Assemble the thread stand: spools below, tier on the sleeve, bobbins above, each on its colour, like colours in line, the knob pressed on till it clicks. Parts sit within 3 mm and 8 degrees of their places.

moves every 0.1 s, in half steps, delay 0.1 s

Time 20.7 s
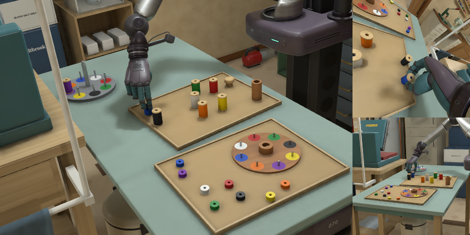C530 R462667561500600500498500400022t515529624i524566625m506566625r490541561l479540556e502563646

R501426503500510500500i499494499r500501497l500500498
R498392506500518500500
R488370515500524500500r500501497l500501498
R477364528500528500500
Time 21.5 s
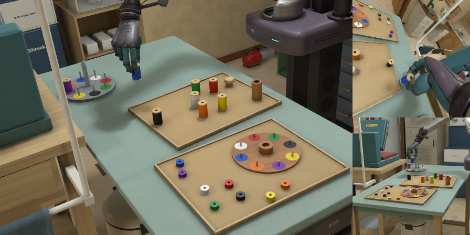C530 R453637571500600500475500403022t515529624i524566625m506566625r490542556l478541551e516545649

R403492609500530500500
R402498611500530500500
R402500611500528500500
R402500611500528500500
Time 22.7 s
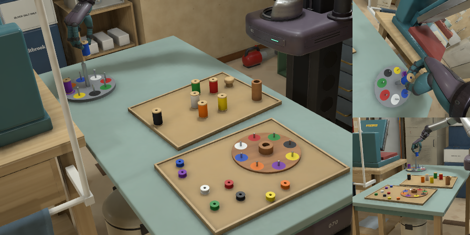C530 R406637622500600500434500425022t515529624i524566625m506566625r490542556l478541551e507561657

R436570572500522500500t502510498r499501499
R459590546500514500500t502512497i499493498m499495498
R477588526t502514497i499492498m499494498
R491574512t502514496i499491497
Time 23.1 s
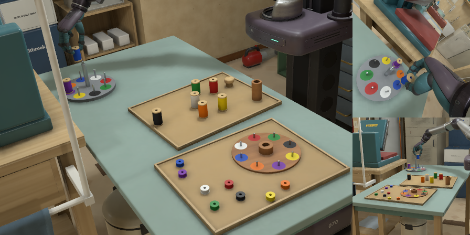C530 R395650634501600499426500433021t515529624i524566625m506565624r489543556l478541551e499577656

R499550504t502509498i499494498m500497499
hold
Rt501509498
hold
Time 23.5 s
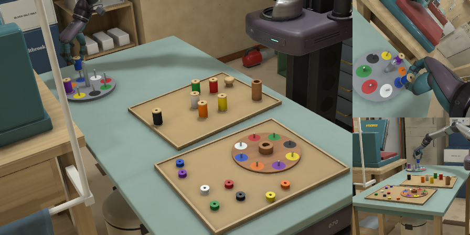C530 R395656635500600499425500433022t516529624i524566625m506565624r489543556l478541551e498581656

hold
hold
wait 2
R505496498
hold
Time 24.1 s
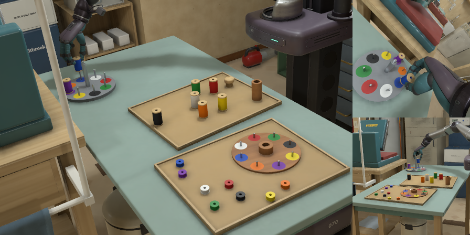C530 R395656635500600500425500433022t515529624i524566625m506565624r489543556l478541551e498581656

hold
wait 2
R502500501
R502502501
R502504501
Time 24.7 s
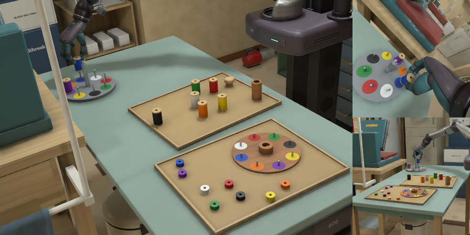C530 R395656635500600500425500433022t515529624i524566625m506565624r489543556l478541551e498581656

R502504501
R502506501
R503512499
R503524499
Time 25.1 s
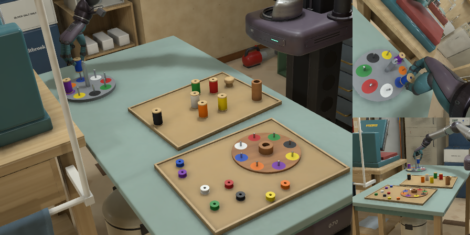C530 R395657635500600500425500433022t515529624i524566625m506565624r489543556l478541551e498581656

R503538499
R503544499t500509498
R503542499
R503526499
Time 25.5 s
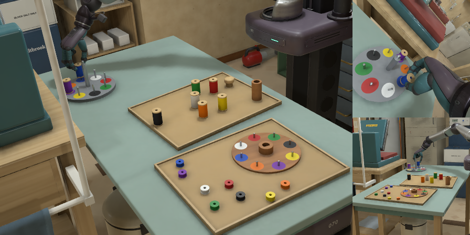C530 R395663635500600500425500433022t515529624i524566625m506565624r489543556l478541551e497584656

hold
R503502499
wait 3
Rt501507498i500496499
R503496499t500502500i500499500m500499500
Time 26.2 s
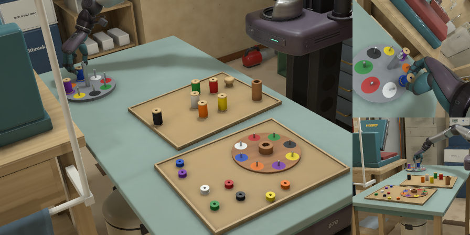C530 R395666635500600500425500433022t515528624i524565625m506565624r489543556l478541551e497586656

Rt500499500i500501500m500501500
R503492499t500497500i500503500m500503500
R502470501500498500500t500495500i500505500m500505500
R504440500500496500500t500494500i500506500m500506500r500498504l500499502
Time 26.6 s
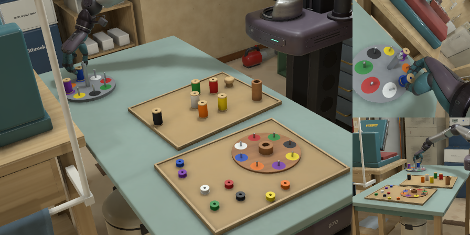C530 R395666635500600500425500433026t514526624i524568625m506567625r489543556l478541551e497586656

R512404490500488500500i500504500r500499503l501498505
R525384473500478500500t501498500r500498507l500499504
R549396444500470500500m501501501r500500504e529426507
R572424418500468500500r500500504l500500502e534422511
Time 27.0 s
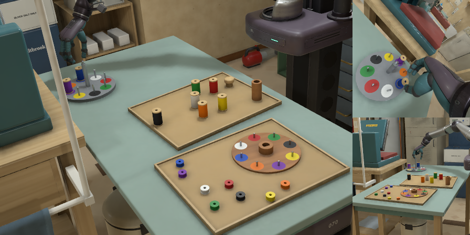C530 R398649631500600500432500427036t515521624i524572625m506572625r490541562l478540556e500576656

R590460397500466500500r500500502
R599482386500466500500r500500502l501500502
R601492382500466500500r500500502l501500502
R602496383500466500500
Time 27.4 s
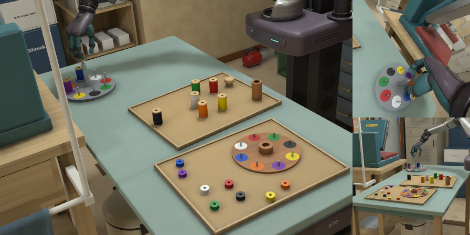C530 R412645614500600500447500415036t515521624i524572625m507573626r490541564l478540558e506565658

R602498383500466500500r500499501
R602498383500466500500l500499501
R603498381498468499500r500499501
R601498382498468499500
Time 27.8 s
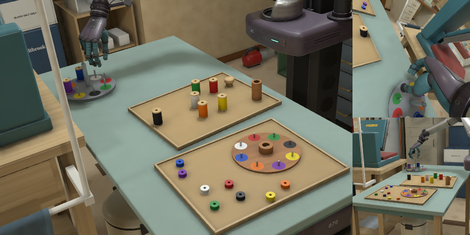C530 R428644595500600500464500407036t515521624i524572625m507573626r490540566l478539559e509557656

R602498383498466499500
R602498385500466500500l501500500
R602498383500466500500
R601498382500466500500
